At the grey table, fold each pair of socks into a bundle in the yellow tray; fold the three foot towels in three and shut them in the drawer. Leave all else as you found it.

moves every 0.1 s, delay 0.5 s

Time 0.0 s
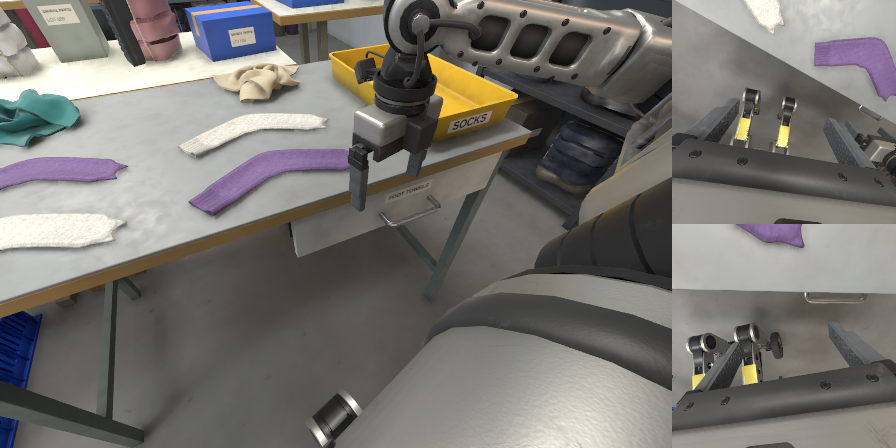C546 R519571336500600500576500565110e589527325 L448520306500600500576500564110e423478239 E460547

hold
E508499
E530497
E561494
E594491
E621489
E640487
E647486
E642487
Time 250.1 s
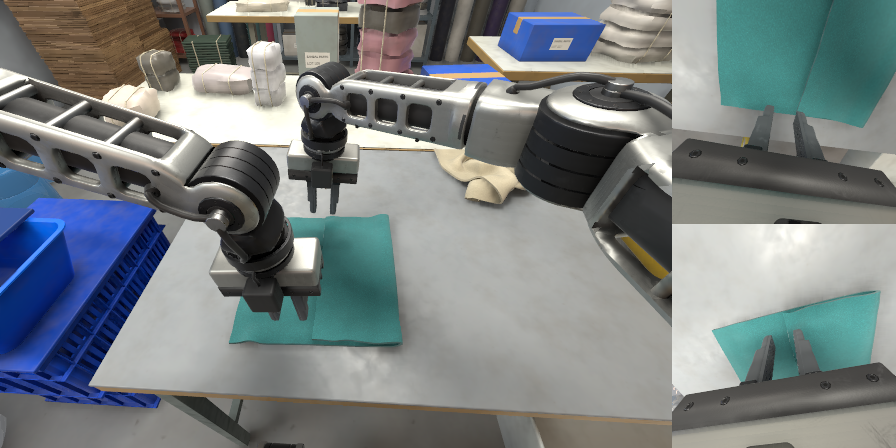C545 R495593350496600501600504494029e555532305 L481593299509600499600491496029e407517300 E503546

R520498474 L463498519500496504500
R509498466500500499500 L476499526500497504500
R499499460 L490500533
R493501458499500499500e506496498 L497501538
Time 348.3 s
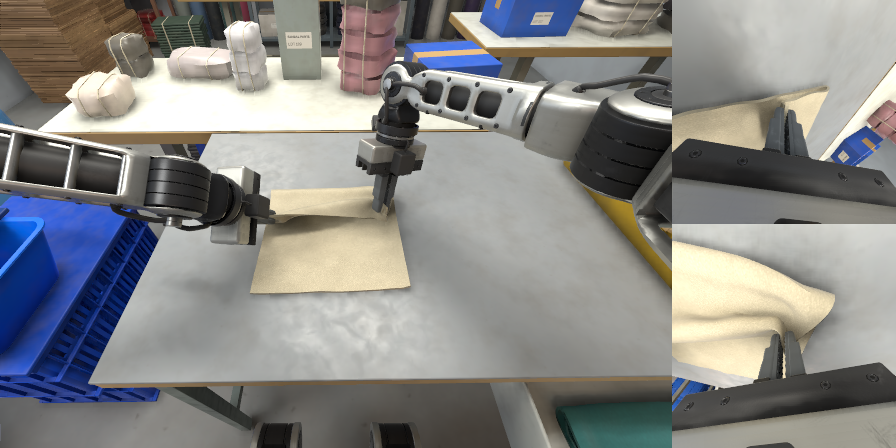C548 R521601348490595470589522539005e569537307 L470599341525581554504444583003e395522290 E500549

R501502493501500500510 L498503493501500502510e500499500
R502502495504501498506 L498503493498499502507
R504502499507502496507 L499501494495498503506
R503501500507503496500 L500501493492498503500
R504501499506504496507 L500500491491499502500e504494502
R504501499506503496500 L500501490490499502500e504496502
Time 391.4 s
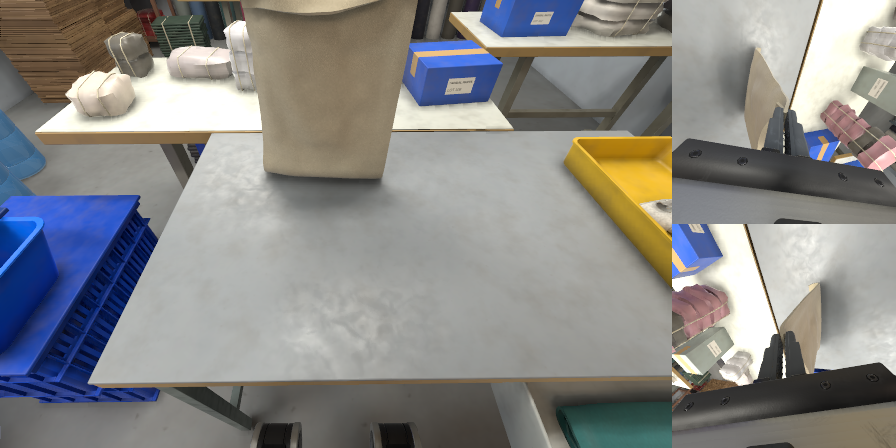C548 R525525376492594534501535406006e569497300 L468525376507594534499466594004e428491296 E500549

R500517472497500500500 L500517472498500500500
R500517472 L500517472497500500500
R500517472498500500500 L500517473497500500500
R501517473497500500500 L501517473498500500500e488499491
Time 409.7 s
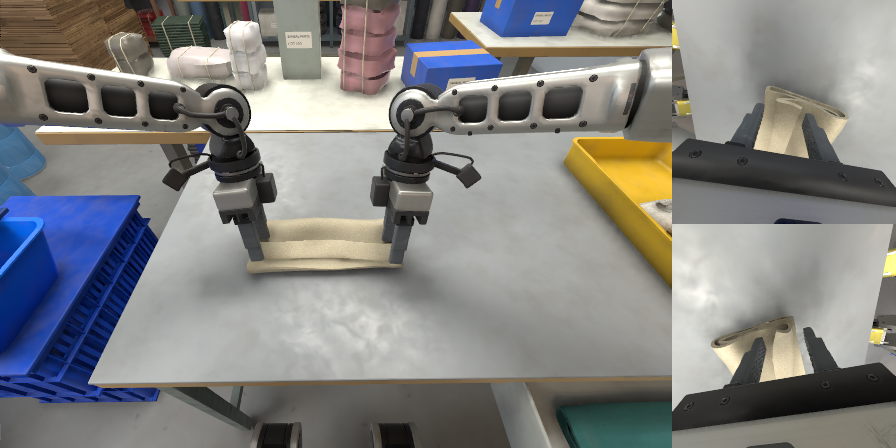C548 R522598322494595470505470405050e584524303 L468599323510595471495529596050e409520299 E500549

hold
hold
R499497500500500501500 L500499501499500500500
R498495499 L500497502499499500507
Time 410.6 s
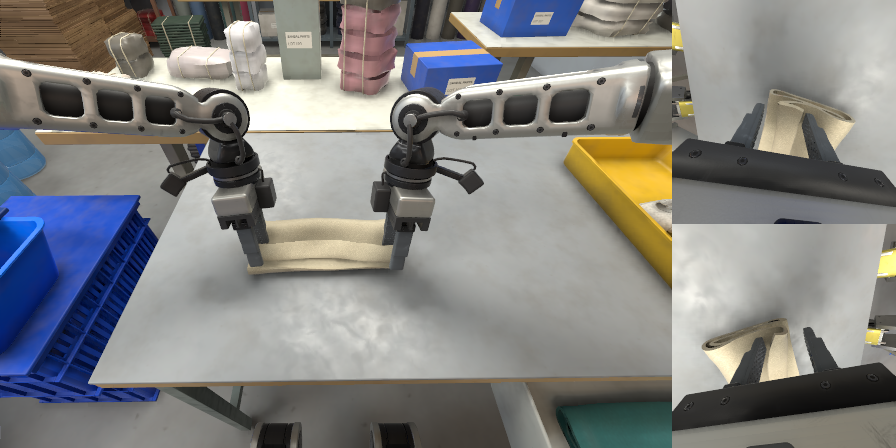C548 R522597319493595470505470405050e586524302 L468598322510595471495530595050e408520299 E500549

R501501482504500501500 L501502495508500501506e498492497
R501505480505500500500 L500502496508500500500e497491496
R501507481505500500500 L500502497507500500500
R500505488 L500502498504500500500
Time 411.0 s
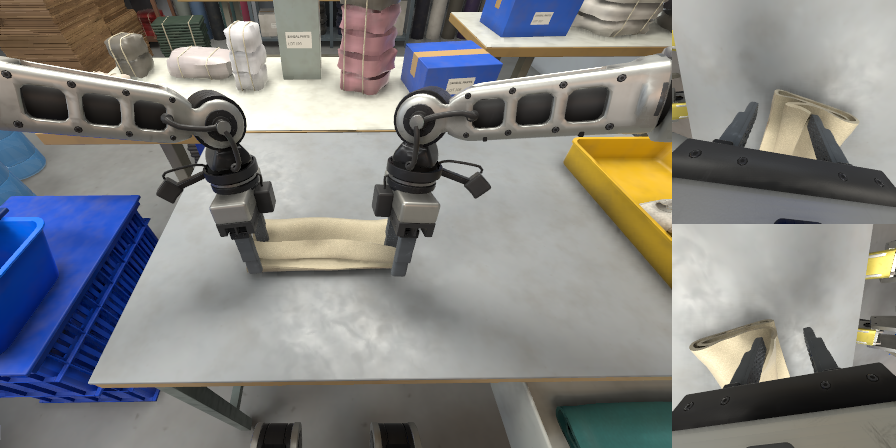C548 R522595314494596472506472404050e589522300 L468599320509598481494519598073e405518297 E500549

hold
R500501500500500500500
hold
L500500499
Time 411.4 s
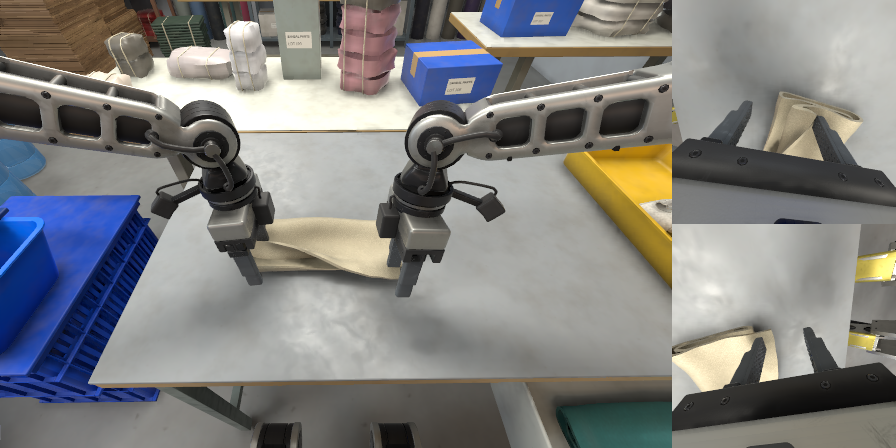C548 R523597306493597479506479402050e593521298 L468600318508599493494508600079e404514296 E500549

hold
R500499500501500500500 L500499499
R501497501502500500500 L500497498499501500500
R501496501503500499500 L500496495
R500495500503500499500 L501496490499500500500
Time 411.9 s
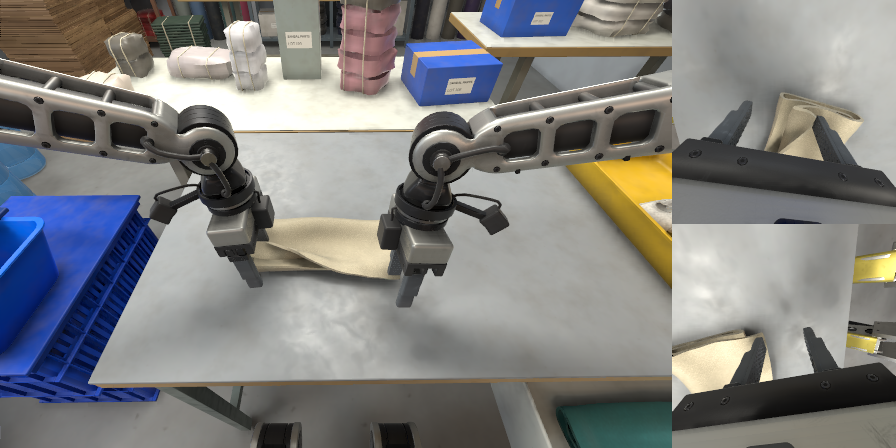C548 R523597305493598479506480402050e593521298 L468600318508599494494507600079e404514295 E500549

R499495499503500500500 L501496486
R500496500503500501500 L501494485
R500496500502500500500 L501494483
R500495500502500500500 L501496480
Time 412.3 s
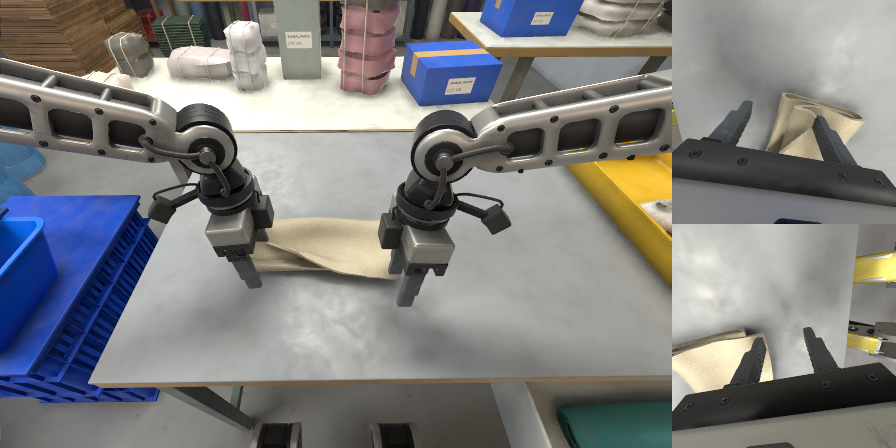C548 R523596305493598482506483402050e593520298 L468599317508599493495507600079e403514295 E500549

R500495500503500500500 L501500477
R500496500503500500500 L502504476
R500496500502500500500 L501498480
R500495500502500500500 L500485485
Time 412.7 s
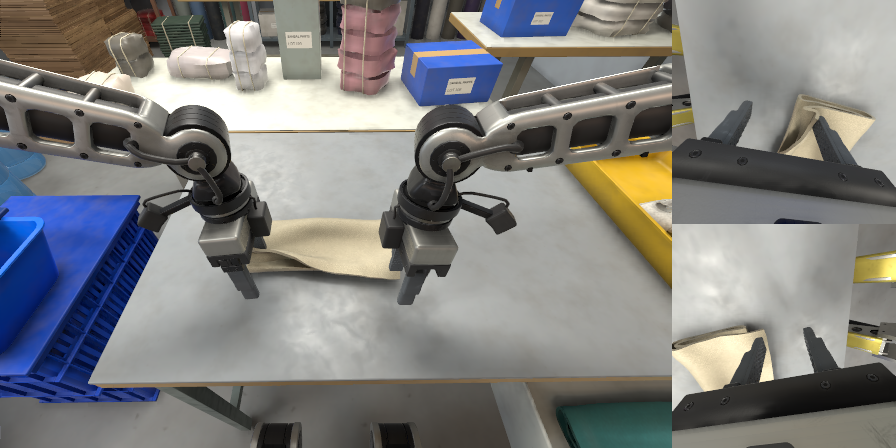C548 R523594305493599486506487401050e594518297 L469596310508599493495508600079e402512293 E500549

R500496500502500500500 L501483492
L501492497
hold
hold
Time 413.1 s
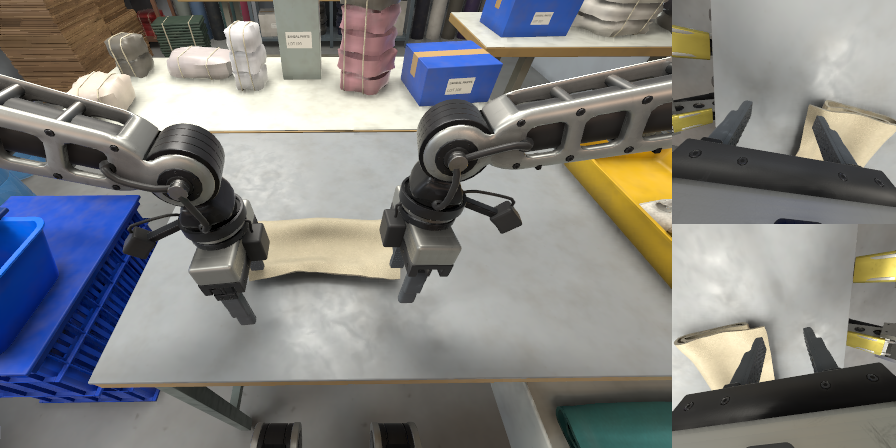C548 R523592305493599490506490401050e595517296 L469596300508599493495508600079e400512292 E500549

R500500500500499500500 L500500501500499500500
R500500503501495500500 L499500504500495501500e504496501
R500500505502491500500 L499500508499491501495
R500499508503487500500 L499499511499487501500
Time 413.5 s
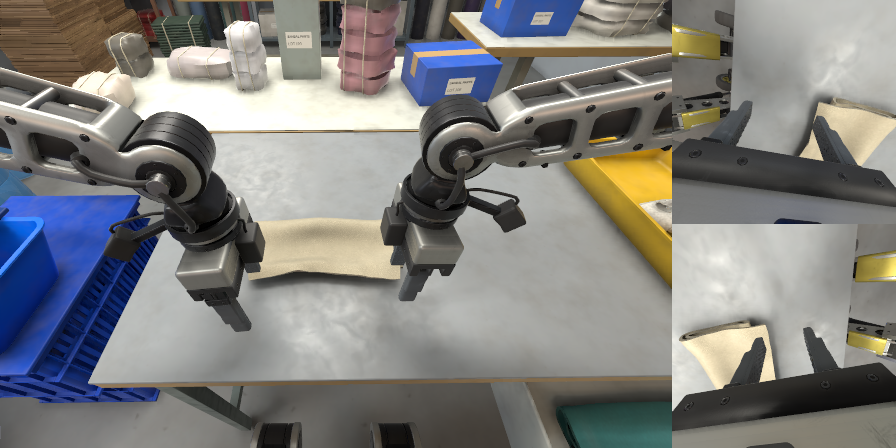C548 R523591305493599492506492400050e595516296 L470592298508599493495508600079e399509291 E500549

R500499510504484500500e497496501 L499498513499483502496
R500499511505482500500 L499498515500482502500
R500499511505482500500 L499498516500482502497
R499499510504482500500 L498498515499482502500
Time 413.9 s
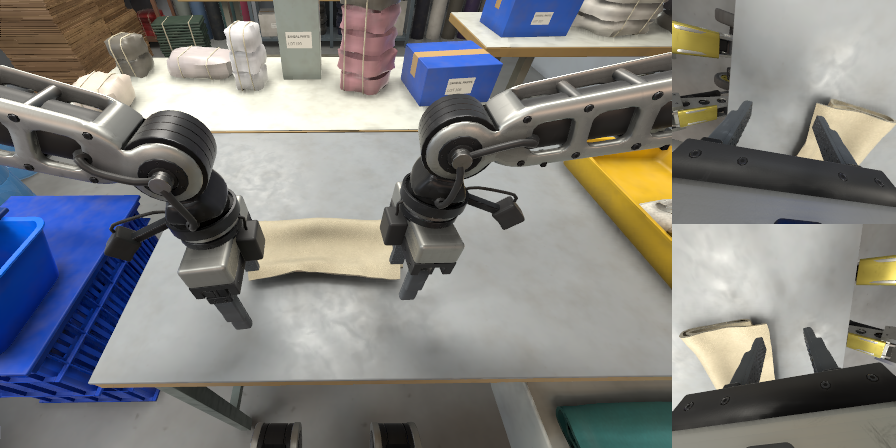C548 R523591306493600493513494401050e594516296 L469592300508599493488508599074e400509291 E500549

R499499510504482500500 L498498515499482501496
R499499510504483500500 L499499514499482501500
R499499510504483500500 L499499514499482502497
R500499511504482500500 L499499513500483502500e506495502
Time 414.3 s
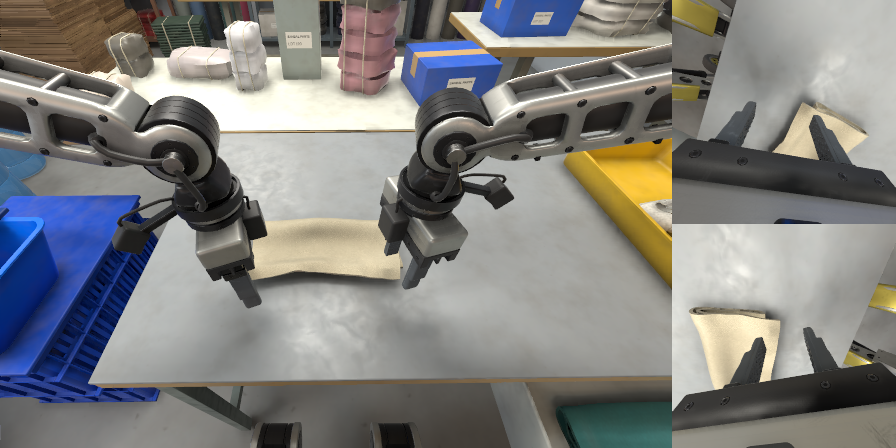C548 R523591310495600497535499406050e593515297 L469591306507600494465508593067e401508291 E500549

R500500511504482500500 L499499513500483501497
R500500511503483501500 L499500513499482500500
R499500511502483502500 L499501513499482499500
R499501511501482502500e503500499 L499502513499482498500
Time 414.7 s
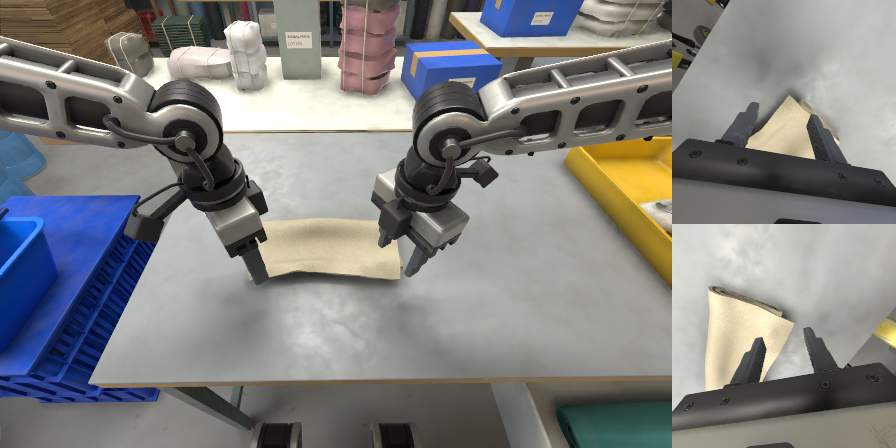C548 R522590315495600503561505421050e593516297 L468590313506600494438509578060e403508292 E500549

R500502512501482502500 L499502513499482498496
R500503512501482502500 L500502513500483498500
R500503512501482502500 L500503513500483498500
R500504512501482502500 L500504512499482498500
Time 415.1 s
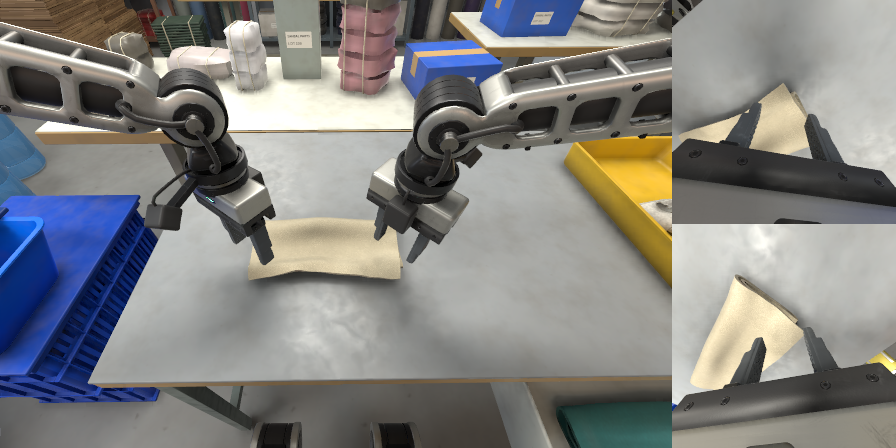C548 R522590320492600505580510441050e593517297 L468590318508600495419509558057e404507293 E500549

R500505510501482502500 L500505511499482498496
R500505508501482503500 L500505509500483498500
R499506506501483502497 L500507506500483498500
R500513503500486501500 L500513504500486499500e502502502
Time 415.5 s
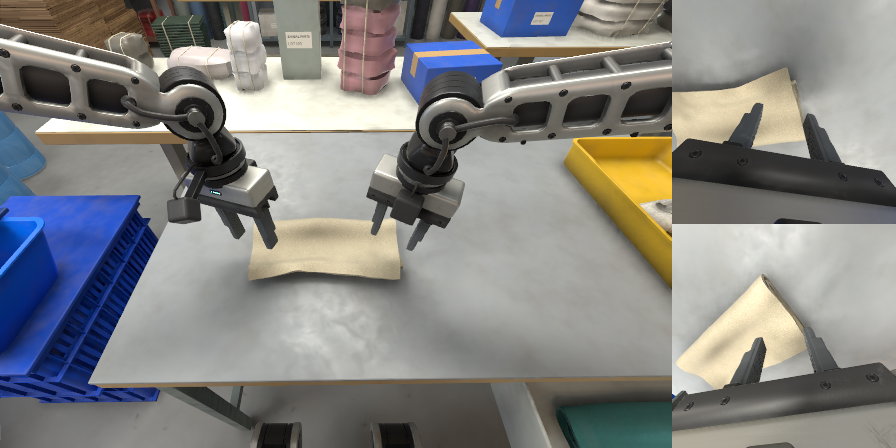C548 R522591325488599504593513465050e594518297 L468591324512599496407513534053e403508293 E500549

R500519501500490501500 L500518502499491499500
R500520500500495501500 L500519501500495499500e499512503
R499516500 L500516500e498516503
R500509500 L500509500500500500500e499511502
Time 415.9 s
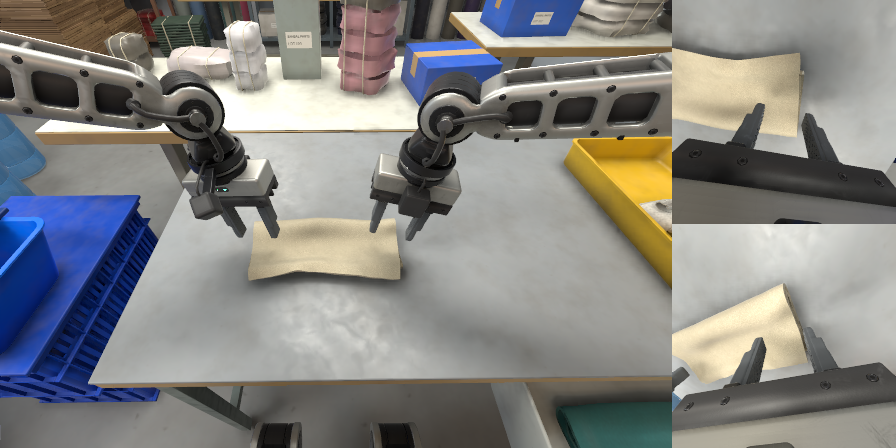C548 R522593329484599502598516489050e594521297 L468593328515599499402515511049e403510294 E500549

L500503500
hold
hold
hold
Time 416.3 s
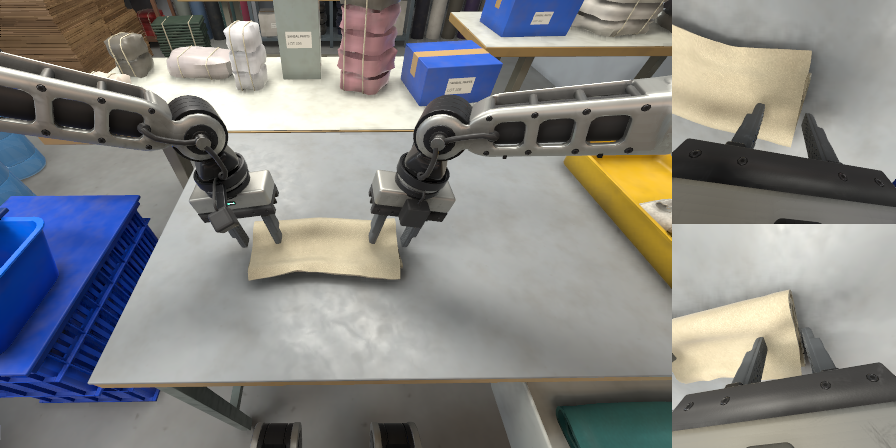C548 R522601329482598499598518501047e593526298 L468601329517599500401517499049e404513295 E500549

R500501500 L500501500
R499502500 L500502500
R499503500 L500502500
R499503500500500500492 L501502500500500500491
R498502500 L502501500
R497501500500500499490 L504500500500500500490
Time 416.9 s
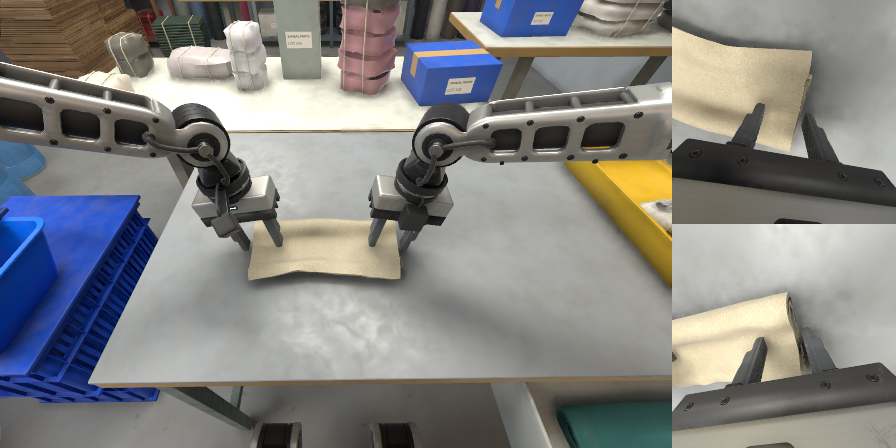C548 R522602329482598500598518501047e593527298 L468602329517599500401517499049e403515295 E500549

R496501500 L505501500500500500490
R496502500500500500490 L505502500500500500490
R495502500500500500490 L505501500500500500490
R495502499500500500492 L504501500500500500492
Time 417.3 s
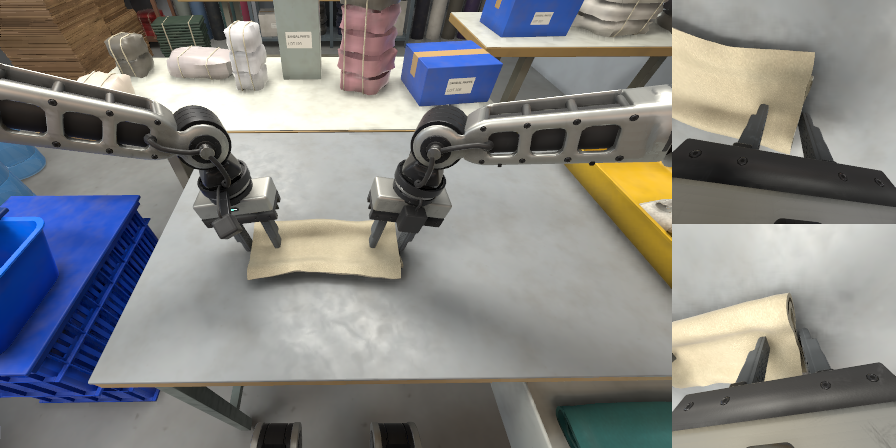C548 R521603329482598500598518501039e593527299 L468603329517599500401517499040e404516296 E500549

R495502499 L505502500
R495502499500500500492 L505502500500500500492
R495502500 L505502500500500500492
R496502500500500500494 L505502500499500500494
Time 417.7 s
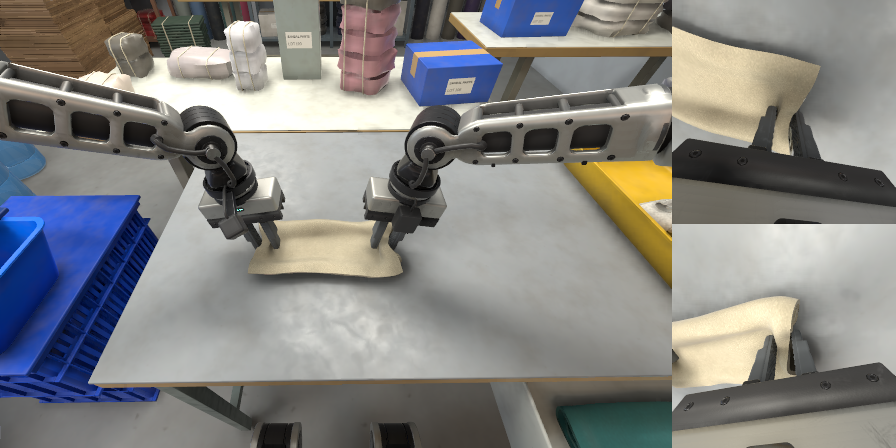C548 R520603329483598500598517501021e591527300 L470603329517599500401517499021e405516297 E500549

R497503500499500500494 L504502500499500500494
R497503499499500500494 L503503500500500500494
hold
hold
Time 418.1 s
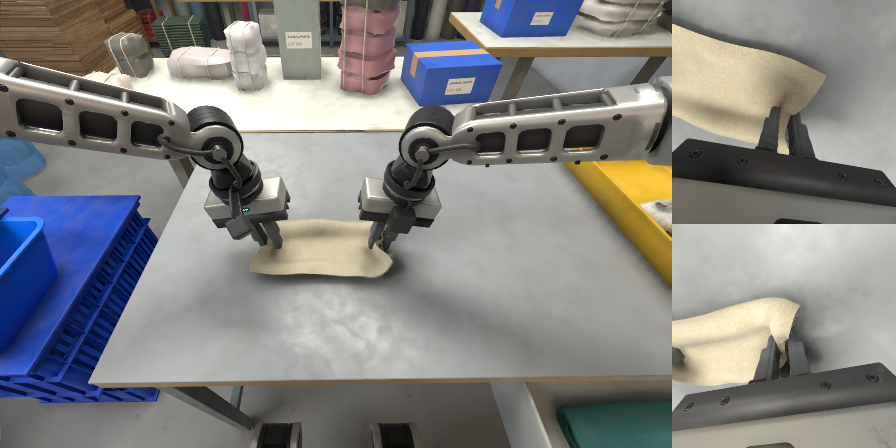C548 R518603329482598501598518501012e590527300 L472603329517599501401517499013e407516298 E500549

hold
R500499500 L500498500
R500494500 L500494500
R500489499500500499500 L500489500
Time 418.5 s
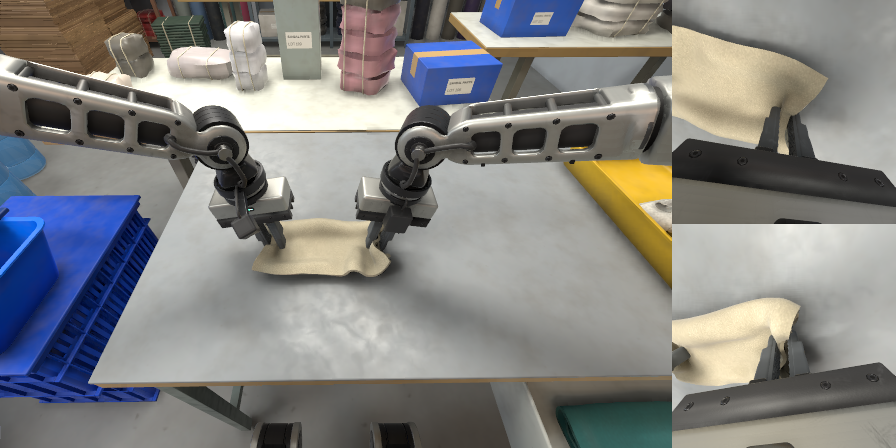C548 R517603329482598500598518501011e589527301 L473603329517599501401517499012e408516298 E500549

R500485499 L500485500500501500500
R499483500500500499500 L501483500
R499484501499499499500 L500484500
R500487500 L500487500499500500500
R500491500 L500490500
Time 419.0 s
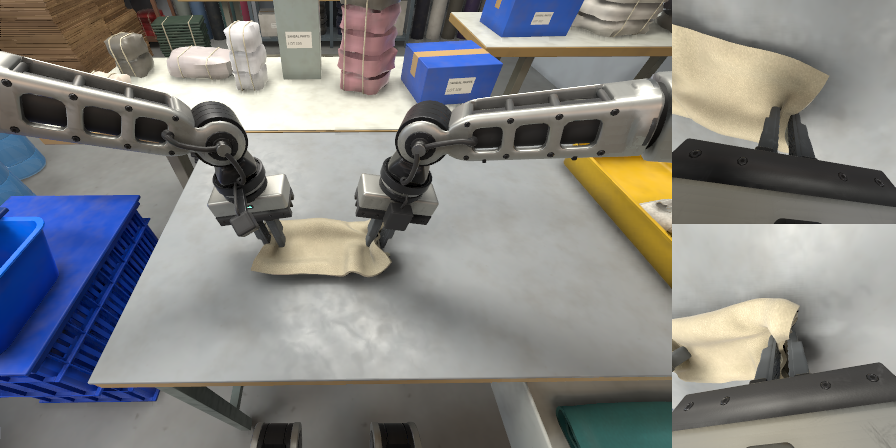C548 R516600329482598500598518501011e589526300 L473600329517599500401517499012e407515297 E500549

R500495500 L500495500
hold
hold
hold
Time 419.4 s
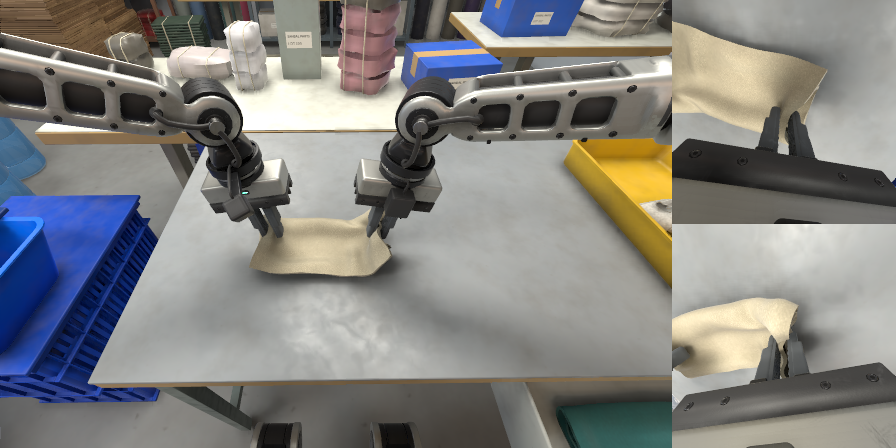C548 R516594329484599499599516501011e589523300 L473594329517599500401517499012e406512296 E500549

R499498498500505499500 L500498504500505500500
R498495496500509499500 L500495509500509500500
R497493494501513500500 L500493513501513501500
R496492493500516500500 L501492516501516501500
R496491493500517499500 L501491517500516501500
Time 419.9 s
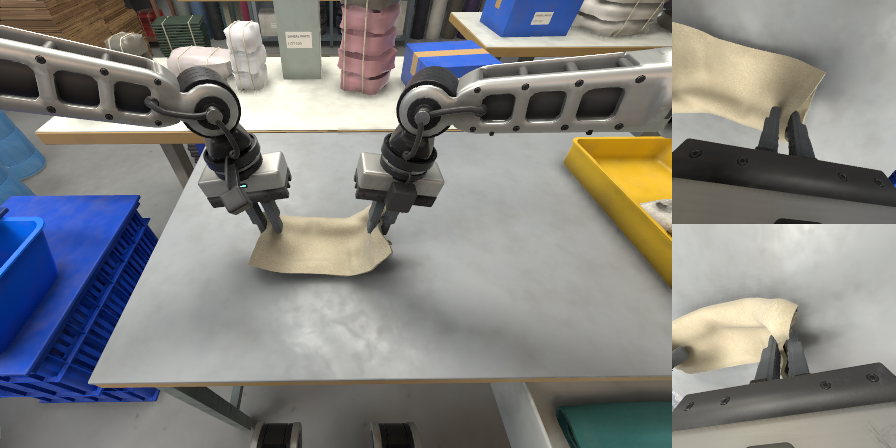C548 R516592329484599499599516501011e589522300 L473592329517599499401517499012e406511296 E500549

R496491493500518499500 L500491517501516501500
R495491493500518500500e496488500 L500491516501517500500
R494490493500517500500 L502490516501517500500
R493490493499517499500 L503490516500517501500
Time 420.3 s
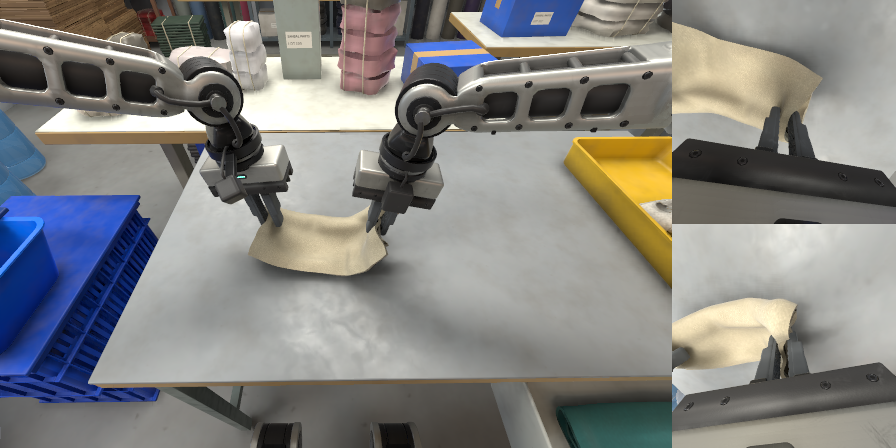C548 R515590327484599502598516486010e589520300 L474590333516599497402516515012e408512297 E500549

R492490494499518499500 L504490516501517501500
R491490494499518499500 L505490516501517501500
R490491494500517499500 L506491515501517501500
R490493495500517500500 L507493514500517501500
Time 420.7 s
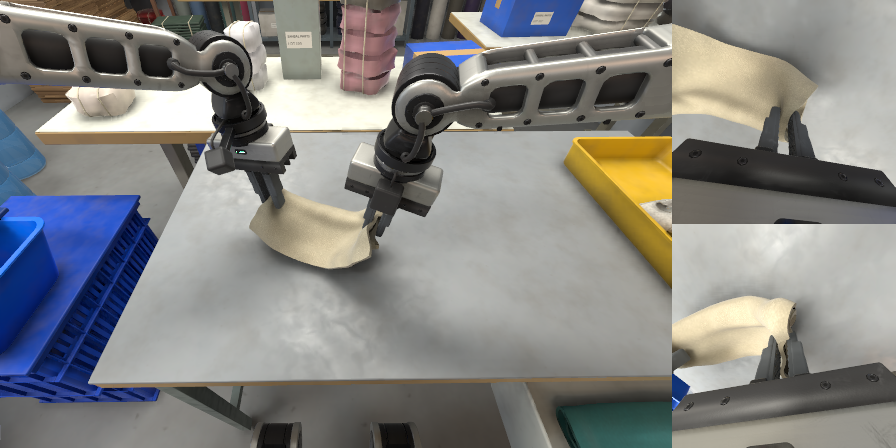C548 R514587324486599506592515464010e588517300 L474587340514599495408515536012e411513299 E500549

R490495497499517500500 L507495514501516501500
R489496497499517500500 L507497513501516501500
R488497497500518499500 L507498512501517500500
R487498497500518499500 L508498512501517500500
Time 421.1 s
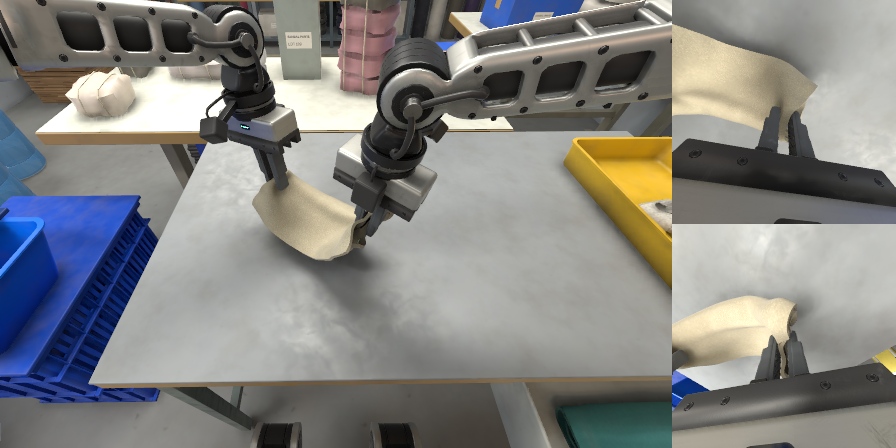C548 R510582322489599508580514442010e585513301 L476582347511599492420514559012e418514302 E500549

R487498498499517500500 L509498512501517501500
R487499500499517500500 L510499511501517501500
R487500500500517500500e482494502 L510500509501517500500
R486500501500517500500 L509500508501517500500
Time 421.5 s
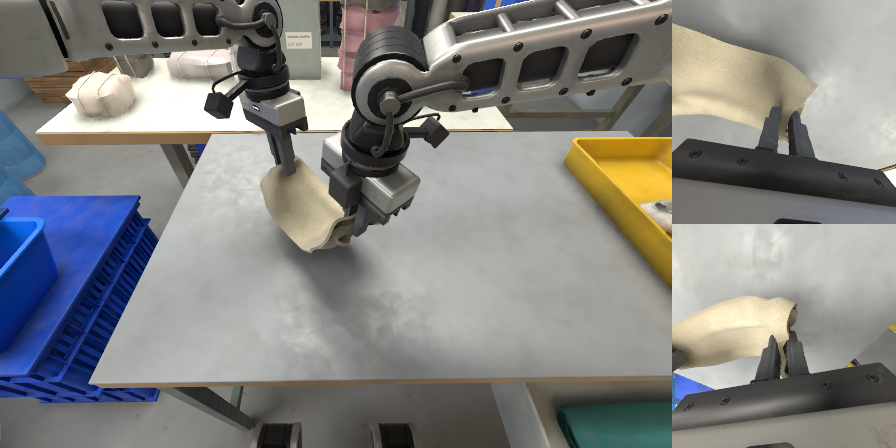C548 R505580320492599510560513421010e578510303 L479580353507599490440513579012e428516306 E500549

R486499502499517500500 L510500508501517500500
R486500503499518500500 L511500507501517501500
R486500502500517500500 L510500506501516501500
R489500502500513500500 L508500506501513500500
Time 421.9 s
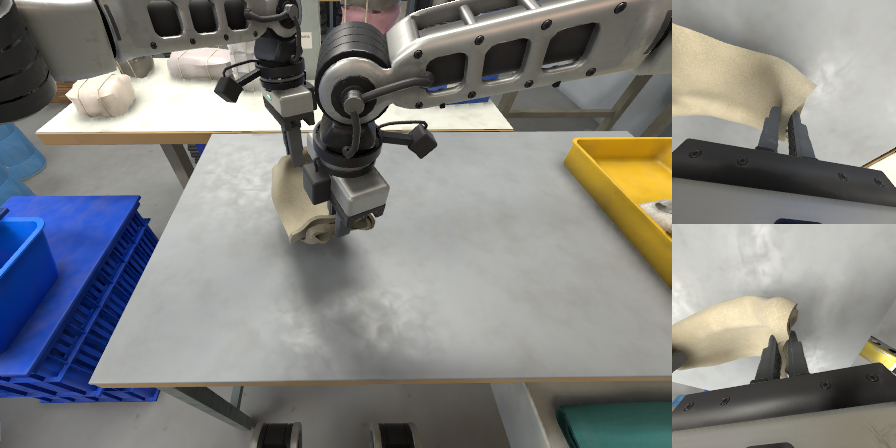C548 R500579319495599511541512409010e572509304 L482579358504599489459511591012e435518307 E500549

R492500502500510500500 L506500504500509500500
R496500501 L503500502500505500500
hold
hold
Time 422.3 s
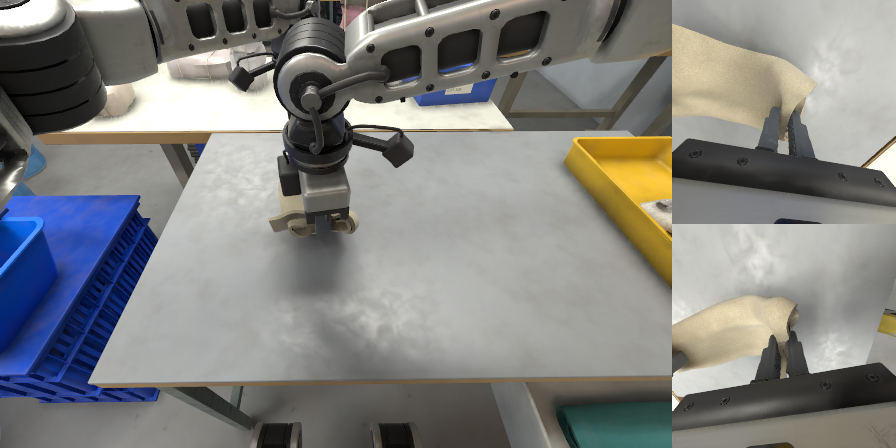C548 R493579320499599511512511401010e562507305 L488579361501599490488510599012e446520308 E500549

hold
B499500500
R500500500500501500500 B492500500
B480500500
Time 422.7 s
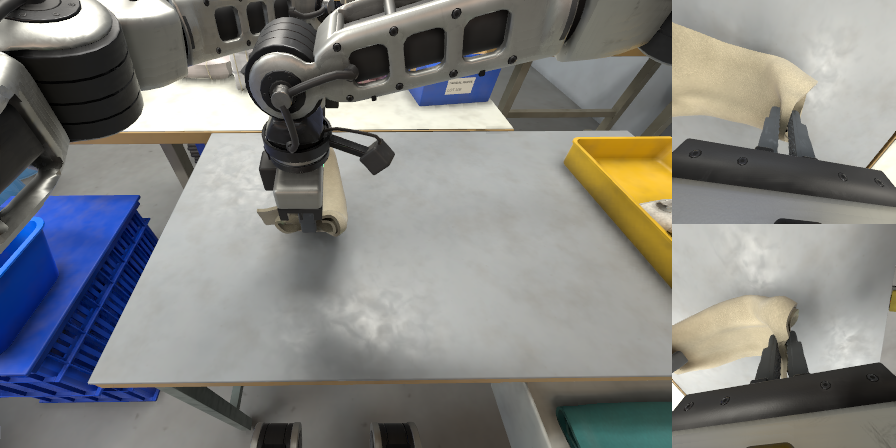C548 R490579320500599511501511401010e559507305 L490579363500600490499510600012e450521308 E500549

B471500500
B474500500
B487500499
B498500496
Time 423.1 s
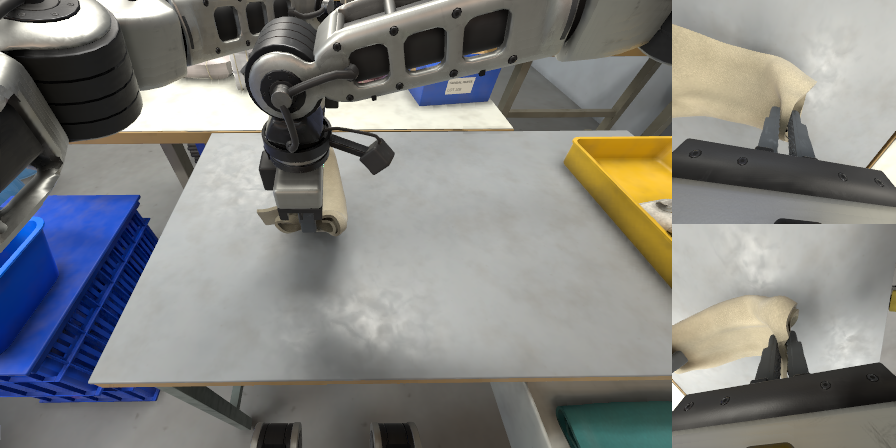C548 R490579320500599510501510401010e559507305 L490579363500600490499510599012e450521308 E500549

B502500491
B501500484
B500500477
L501500500 B500500470
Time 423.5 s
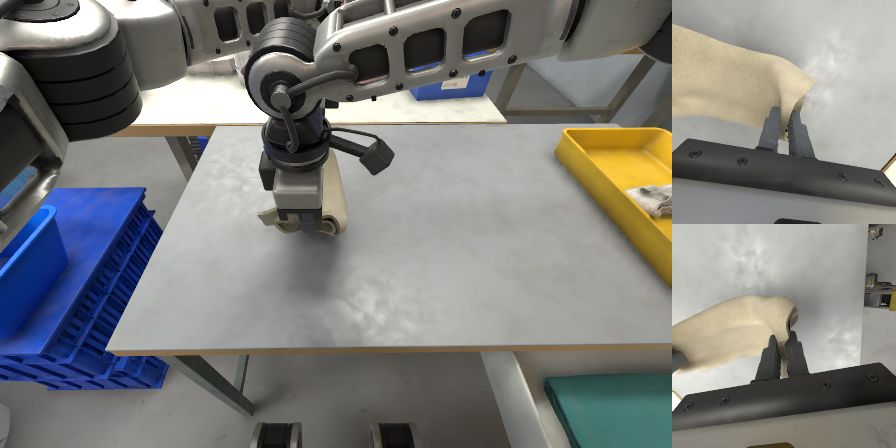C548 R490579321500599511501511401010e559507306 L490578363500600491499509600012e449521309 E500549

L501500500 B500500464
L501500500 B500500458
B500500452
R501500500 L501500500 B500500447
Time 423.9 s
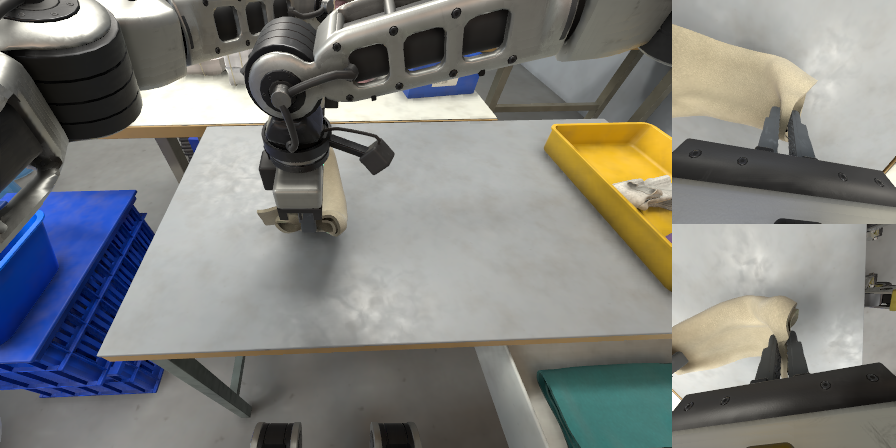C548 R490579320500599511501511401010e559507305 L490579363500600490499510600012e450521308 E500549

B500500442
B500500437
B500500433
B500500429
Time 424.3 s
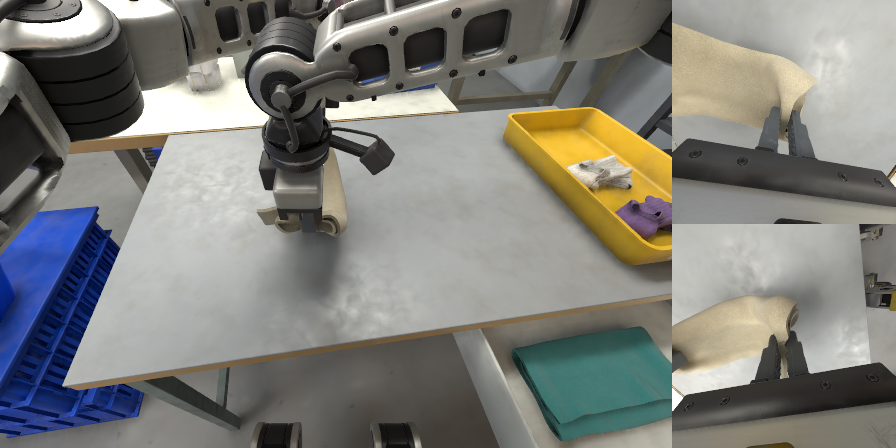C548 R490579320500599511501511401010e559507305 L490579363500600490499510600012e450521308 E500549

B500500425
B500500422
L501500500 B500500421
B500500419
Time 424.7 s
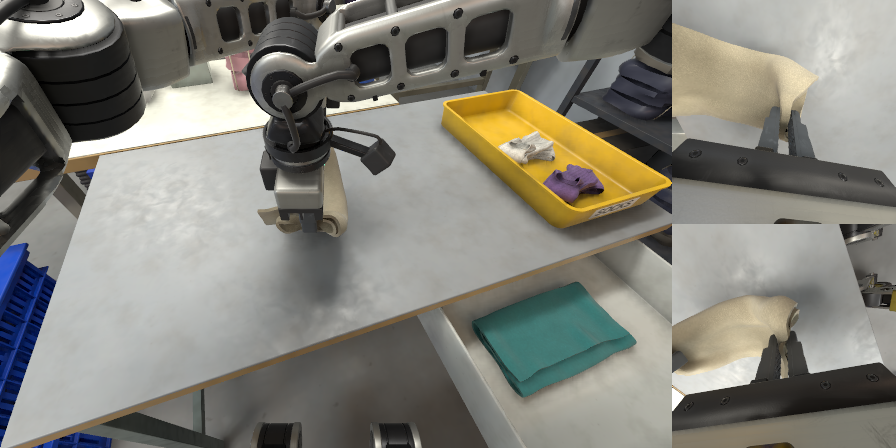C548 R490579320500599511501511401010e560507305 L490579363500600490499510600012e450521308 E500549

B500500417
R501500500500501500500 B500500417
B500500417
B500500417
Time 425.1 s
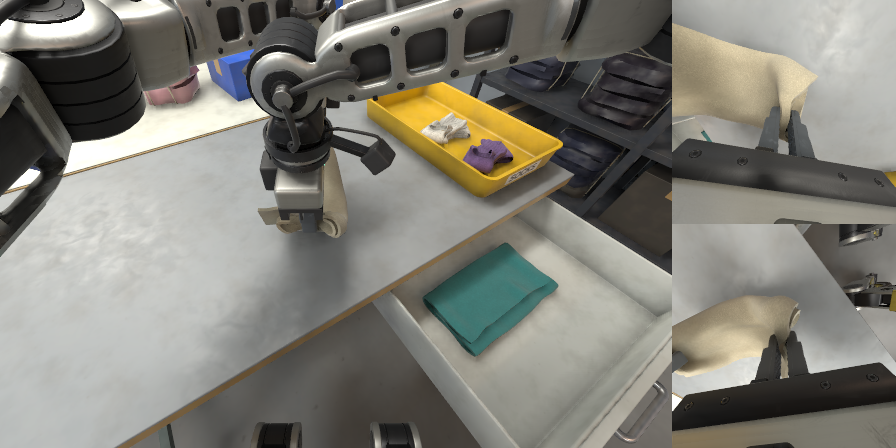C548 R490579320500599511501511401010e560507305 L490579363500600490499510600012e450521308 E500549

B500500418
B500500420
B500500422
B500500424
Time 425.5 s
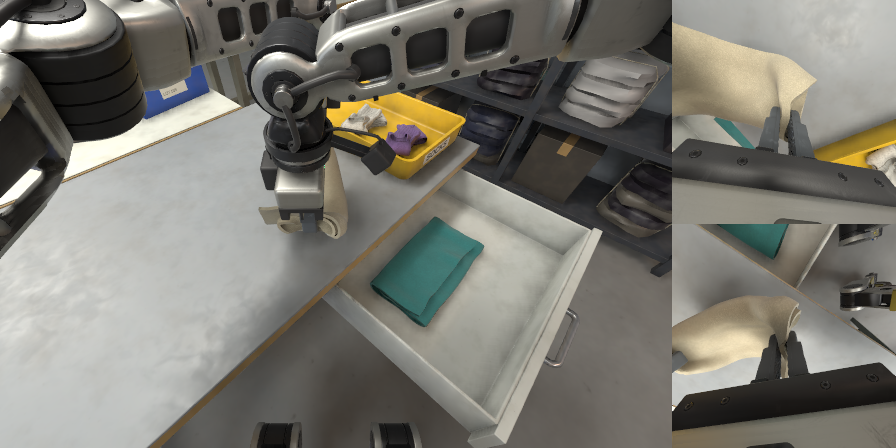C548 R490579320500599510500510401009e560507305 L490579363500600490499510600011e450521308 E500549

B500500427
B500500431
B500500436
R499500500 B500500440
